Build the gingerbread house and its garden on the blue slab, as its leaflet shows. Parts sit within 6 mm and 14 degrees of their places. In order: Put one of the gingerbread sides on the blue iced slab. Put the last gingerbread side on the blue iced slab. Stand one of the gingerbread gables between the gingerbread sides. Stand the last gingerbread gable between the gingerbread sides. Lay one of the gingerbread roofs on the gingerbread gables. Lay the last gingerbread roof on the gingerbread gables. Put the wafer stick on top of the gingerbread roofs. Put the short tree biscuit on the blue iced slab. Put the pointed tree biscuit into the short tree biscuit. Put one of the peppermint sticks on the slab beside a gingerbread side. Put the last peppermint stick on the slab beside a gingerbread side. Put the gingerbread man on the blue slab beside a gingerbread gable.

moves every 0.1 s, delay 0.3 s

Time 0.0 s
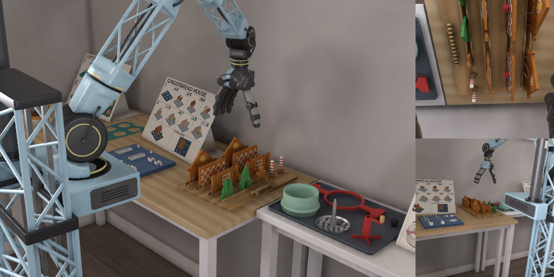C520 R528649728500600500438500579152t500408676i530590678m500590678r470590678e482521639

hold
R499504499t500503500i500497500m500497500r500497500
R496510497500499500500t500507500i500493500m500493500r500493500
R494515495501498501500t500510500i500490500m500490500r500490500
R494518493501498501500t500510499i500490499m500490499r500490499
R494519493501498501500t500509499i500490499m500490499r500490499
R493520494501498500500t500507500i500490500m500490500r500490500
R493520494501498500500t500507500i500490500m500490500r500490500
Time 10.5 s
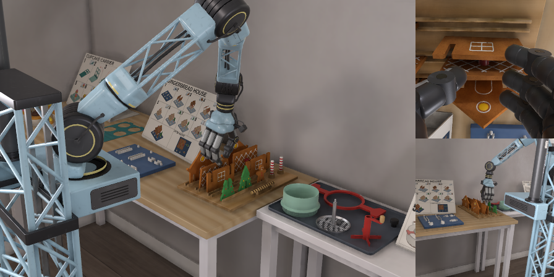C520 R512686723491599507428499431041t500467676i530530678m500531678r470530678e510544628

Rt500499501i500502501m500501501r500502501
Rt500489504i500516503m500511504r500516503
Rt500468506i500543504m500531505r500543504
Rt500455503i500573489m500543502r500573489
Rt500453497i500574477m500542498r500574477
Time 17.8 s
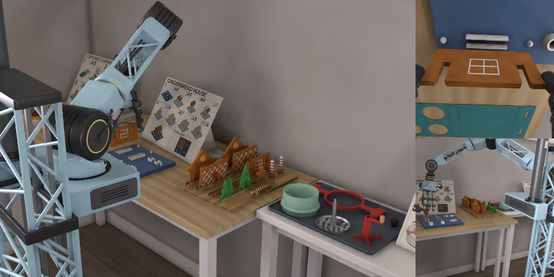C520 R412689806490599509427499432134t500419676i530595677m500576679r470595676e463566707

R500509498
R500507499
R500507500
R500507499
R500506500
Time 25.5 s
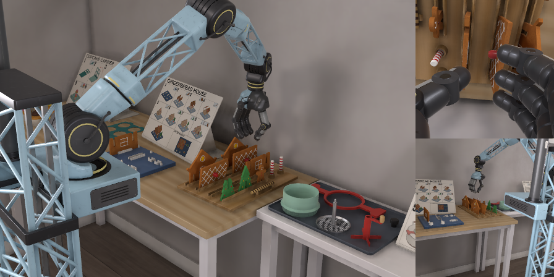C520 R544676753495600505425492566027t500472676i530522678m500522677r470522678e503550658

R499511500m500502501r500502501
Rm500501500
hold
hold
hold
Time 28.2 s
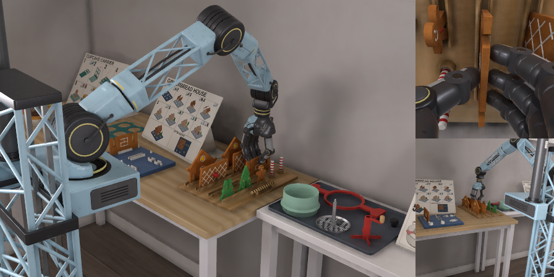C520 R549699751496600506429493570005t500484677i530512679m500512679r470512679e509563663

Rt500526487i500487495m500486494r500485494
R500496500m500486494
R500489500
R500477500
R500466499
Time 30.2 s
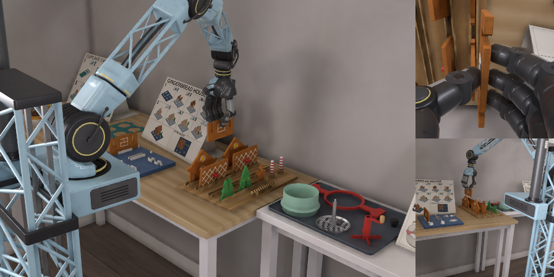C520 R510666763496600505430493571002t500486676i530511678m500511678r470510678e487537663

R446509517500501501500
R446510516
R447509516
R447509516
R446509516501501501500
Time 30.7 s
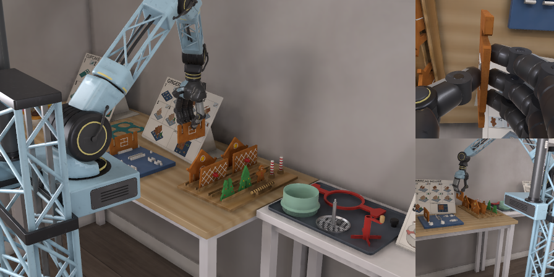C520 R481672772495600505431493572002t500486676i530511678m500511678r470510678e477536672

R447510516
R447509516
R447510516
R448511516500501500500
R453516514
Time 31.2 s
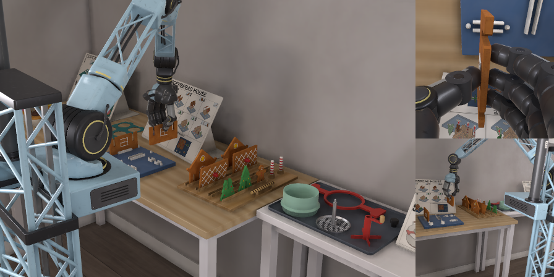C520 R453677780494600506432492573002t500486676i530511678m500511678r470510678e465537683

R461523512
R474526508501500501500
R487523504
R496515501
R499507499
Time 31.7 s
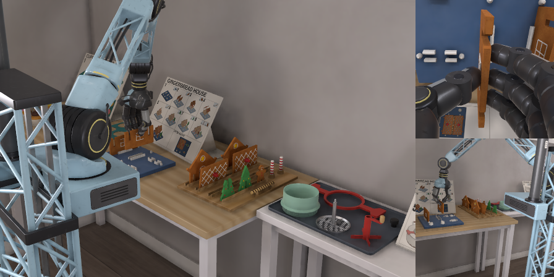C520 R429686788494600506432492573002t500486676i530511678m500511678r470510678e452543695

hold
hold
hold
hold
R501502501500499499500i500486494
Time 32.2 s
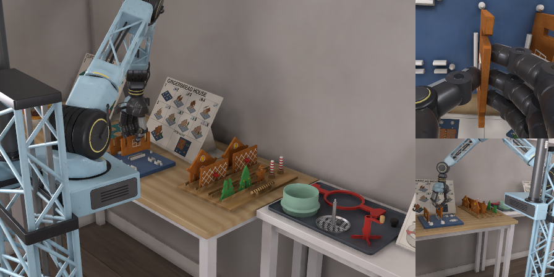C520 R427692788494600507432491573002t500486676i530511678m500511678r470510678e451547699

R501504502499498499500e502506504
R500506502499498499500e502507505
R501507501
R500507500
R500506500
R500506500
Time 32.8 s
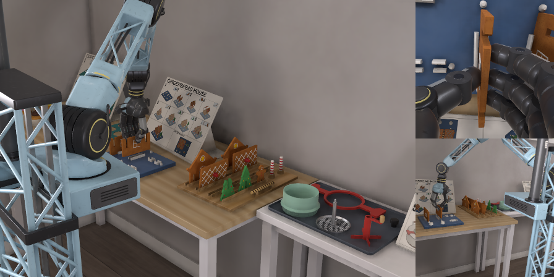C520 R427694789495600505431492572002t500486676i530511678m500511678r470511678e451548700

R500505500
R500505500
R500505500
hold
hold
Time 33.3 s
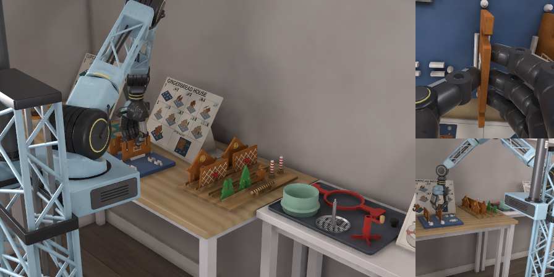C520 R427697789495600506431492572002t500486676i530511678m500511678r470511678e451550701

hold
Rt500518492i500490496m500490496r500490496
Rt500506498i500496499m500496499r500496499
Rt500499500i500501500m500501500r500501500
hold
Ri500501500m500501500r500501500
Rt500500499i500501500m500501500r500501500
Rt500497500i500503500m500503500r500503500
Rt500493499i500507499m500508499r500508499
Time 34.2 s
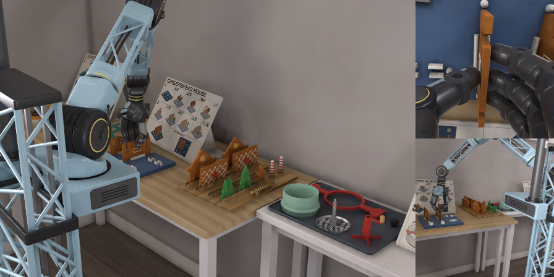C520 R427698789495600506431492572006t500484676i530513678m500513678r470512679e451551702

Rt500490499i500509499m500509499r500510499
R500499500t500494500i500507500m500507500
Rr500504500
hold
hold
hold
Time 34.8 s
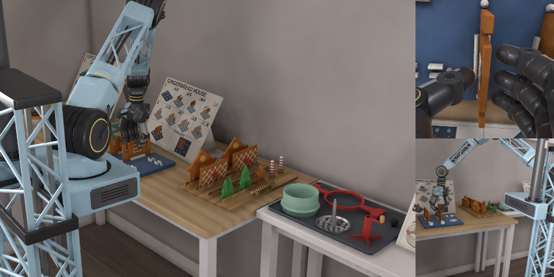C520 R427698789495600506431492572022t500476675i530521678m500521678r470522678e451551702

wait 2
R500498500
R500492500
R502485499
R508478494
R516475488
R528478479500499500500
R538485472
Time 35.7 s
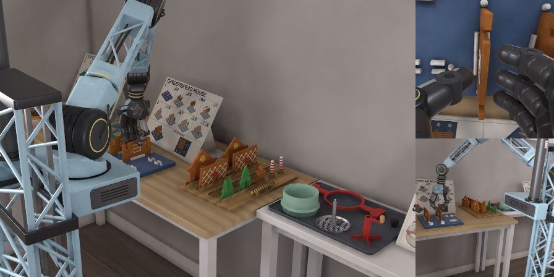C520 R427694789495600506431492572024t500475676i530522678m500522678r470523678e451549701

R543488468
R544489468499500500500
R543488468
R543489468
R543489468
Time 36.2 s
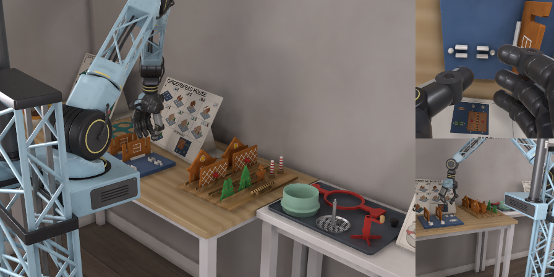C520 R445685776495600506430492571024t500475676i530522678m500522678r470523678e459539688

R543489468499499500500
R542489469
R543488469
R543489468
R543489469
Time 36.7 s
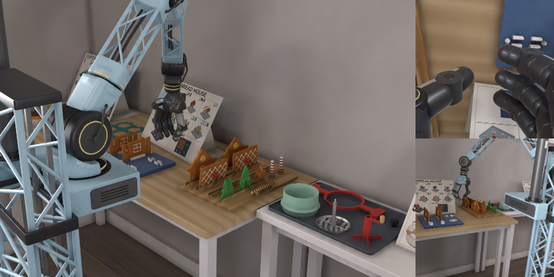C520 R465679761495600506429493570024t500475676i530522678m500522678r470523678e470531672

R540493470
R536497473
R526504481
R515509490499499499500
R505508496
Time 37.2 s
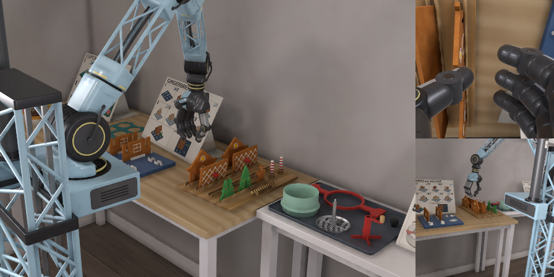C520 R490674743495600505429493570024t500475676i530522678m500522678r470523678e478526657

hold
hold
R500500500
R500502500
R500507499500501500500
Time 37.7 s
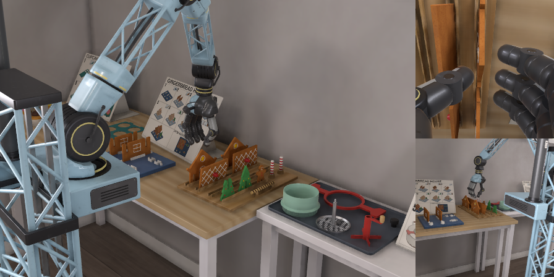C520 R495676739496600505428494570024t500475676i530522678m500522678r470523678e481527654

R501512498
R501518499
R501521500
R500522499
R499522500
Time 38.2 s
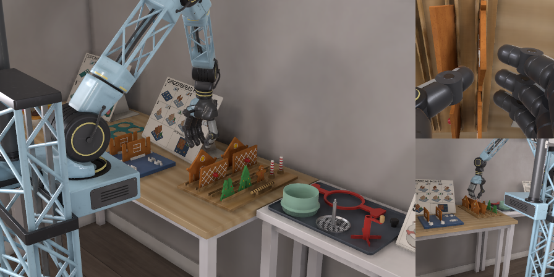C520 R496680739496600505429494570024t500475676i530522678m500522678r470523678e482528655

R499519500
R500515500
R501508499
hold
hold
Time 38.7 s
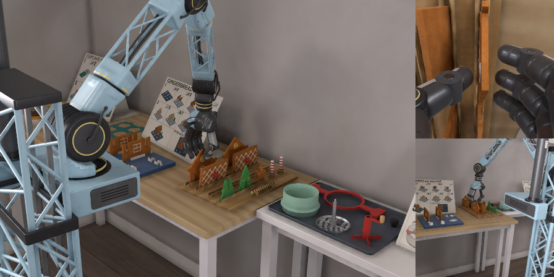C520 R495691739496600504429494570024t500475676i530522678m500522678r470523678e485534661

hold
Rt500502500i500498500m500498500r500499500
Rt500505500i500495500m500495500r500496500
Rt500505500
Rt500505500i500495500m500495500r500496500
Rt500505500i500495500m500495500r500496500
Rt500505500i500495500m500495500r500496500
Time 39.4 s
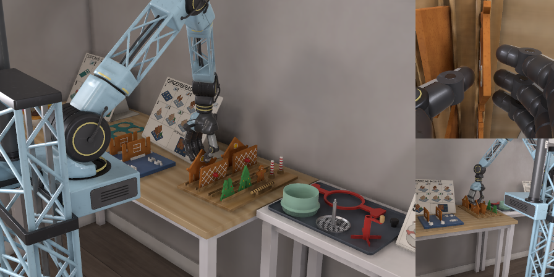C520 R496692739496600505429494570019t500478676i530520678m500520678r470521678e485535662

Rt500505500i500495500m500495500r500496500
Rt500505500i500495500m500495500r500496500
Rt500501500i500495500m500499500r500496500
Ri500500499r500496500
Rt500500499i500500499r500495500
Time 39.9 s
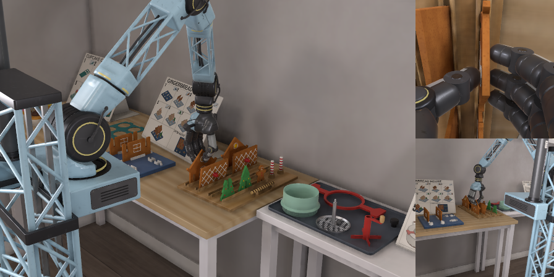C520 R496692739496600505429494570006t500484676i530513678m500513678r470515678e485535662

Rt500507497i500496498m500496498r500499499
Rt500516493i500490497m500491497r500495497
Rt500524489i500486495m500487495r500491495
R500499500t500525488i500486495m500487495r500488495
R500493500
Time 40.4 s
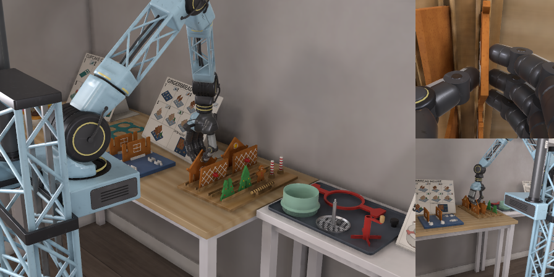C520 R496692739496600505429494570005t500484676i530512678m500512678r470512678e485535662

R499485501m500487494
R497476503500498500500i500486494
R493471507500495500500
R485476515500490500500
R476484524500484500500
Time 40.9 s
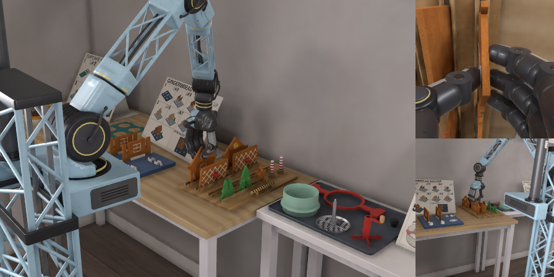C520 R495688739496600505429494570002t500486676i530510678m500511678r470512677e485533660

R472491528499482501500
R472492529499482501500e502510513
R472492528500482501500
R472492528501481500500
R472492528501481500500
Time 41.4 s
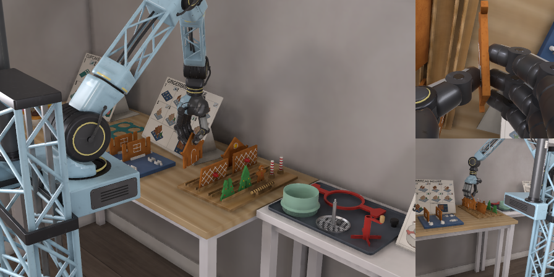C520 R485679749494600503414494551002t500486676i530510678m500511678r470512677e481531661

R472492528500482500500
R472493528500482501500
R473493528500482501500
R473492527500482500500
R472492528501482500500
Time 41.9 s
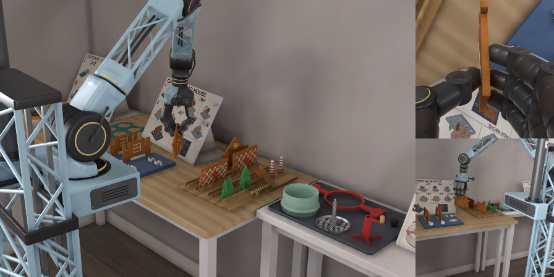C520 R470674764493600501402493519002t500486676i530510678m500511678r470512677e481536669

R471492528501482500500
R472492528500482500500
R472492528500482501500
R472493528500482501500
R472493527501482500500
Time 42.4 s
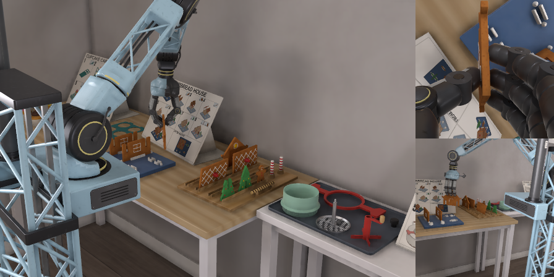C520 R455670779493600499401493486002t500486676i530510678m500511678r470512677e478543679

R472492528501482500500
R472492527500482500500
R473493527500482500500
R475497525501483500500
R477501522501485500500
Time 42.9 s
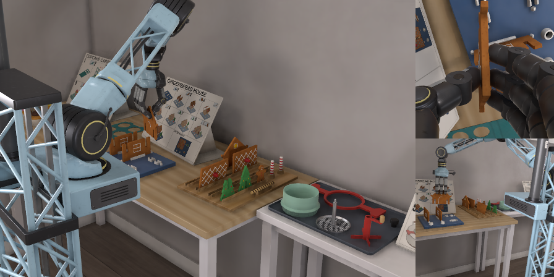C520 R440666794493600496412492454002t500486676i530510678m500511678r470512677e473552691

R484506516500489500500
R490510510500494500500t500523489i500485493
R496507504
R499502500501499500500
hold
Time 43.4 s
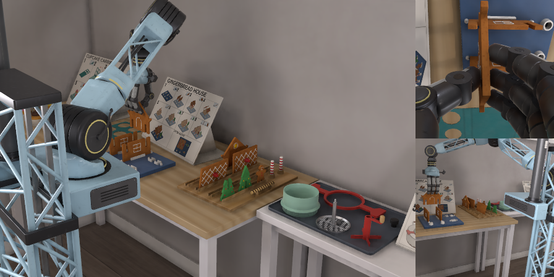C520 R429667805494600494427491432002t500486676i530510678m500511678r470512677e465561702

hold
R499504501500502500500e503505501
R499509501501503500500e503506502
R499510500
R500508500
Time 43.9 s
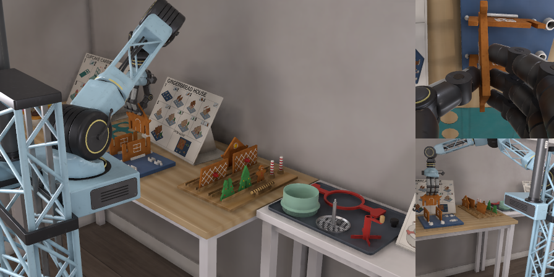C520 R428668806494600495428492431002t500486676i530510678m500511678r470512678e465563704

R500507500
R500508500
R500511499
R500514499
R500517500
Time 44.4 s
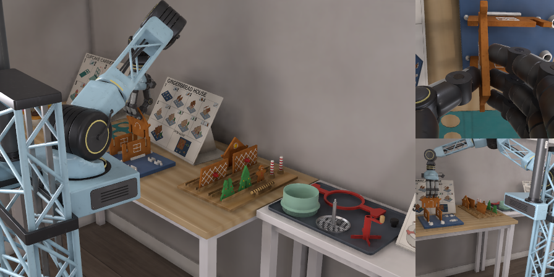C520 R428673806494600496426492433002t500486676i530510678m500511678r470512678e466565705

R500519500
R500519499
R500519499
R500518500
R500517500
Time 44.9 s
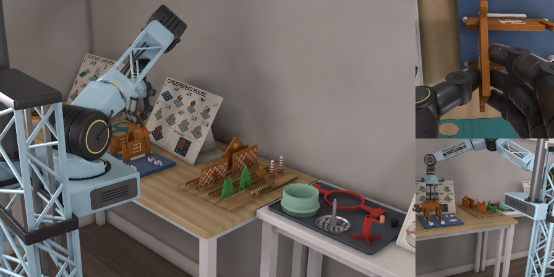C520 R428682806494600495426492433002t500486676i530510678m500511678r470512678e466569706

R499512500
R499508499
R500504499
hold
hold
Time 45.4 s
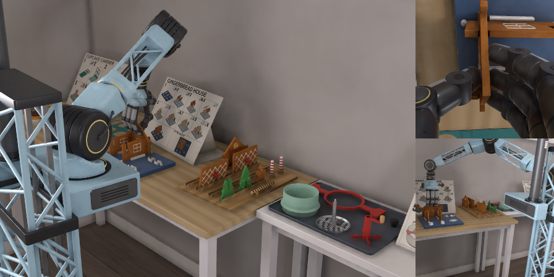C520 R428690806494600495426492433002t500486676i530510678m500511678r470512678e466573709

R500500500t500512495i500492497m500493498r500494498
Rt500499500i500499500m500499500r500499500
Ri500501500m500501500r500501500
R500500500
Rt500500499i500501500m500501500r500501500
R500499500i500501500m500501500r500501500
R500493500t500495500i500505500m500505500r500505500
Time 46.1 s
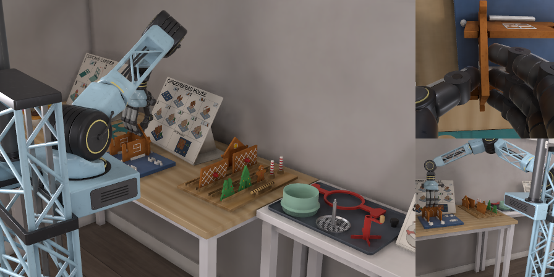C520 R428691806494600496426492433006t500484676i530511678m500512678r470513678e466574709

R500484500t500491500i500511500m500510500r500509500
R501472499500501500500
R505465498500502500500t500495500i500506500m500505500r500504500
R519467494500508500500
R533477488499514500500
R542487486499518500500
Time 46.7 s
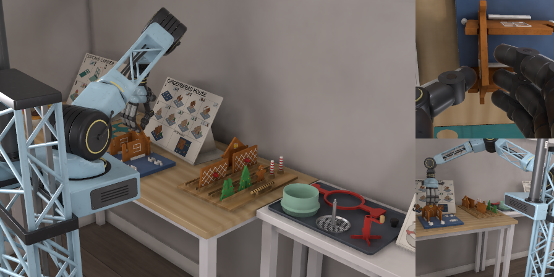C520 R428685806494600496426492434021t500477676i530520678m500521678r470521678e466570707

R543494486500518500500e522489481
R543499485500518500500
R544499484500519500500
R543498485500519500500
R543498485499518500500
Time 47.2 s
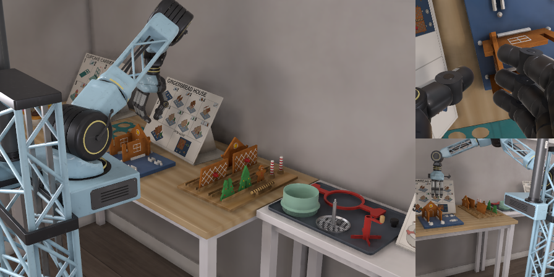C520 R444674800493600497412493453024t500475676i530522678m500522678r470522678e473561698

R543498485499518500500
R543499485500518500500
R543498485500518500500
R543498485500518499500
R543498486500519499500
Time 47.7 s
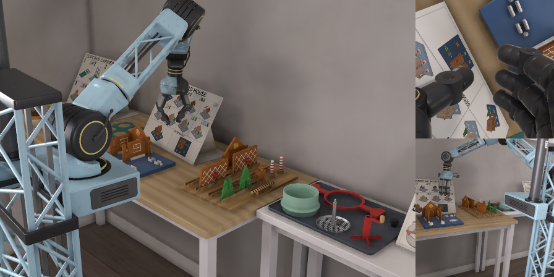C520 R467673793492600499401492486024t500475676i530522678m500522678r470522678e481556688

R542499485500519500500
R542499485500518500500
R543499485500518500500
R542498485500518500500
R543498485499518499500
